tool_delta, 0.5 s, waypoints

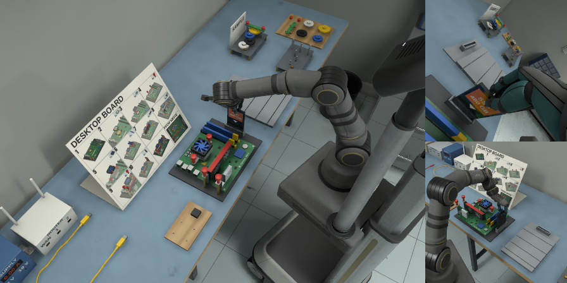R 83 1023 928, 7 100 0, 47 -3 88, 2, tips 13 32 105, 20 46 106, 5 45 106. Base. Camera 1157, 0 79 61, 100 0 0

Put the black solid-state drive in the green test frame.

R501498524501500500498t502518493i498491497m499491495 B500500500
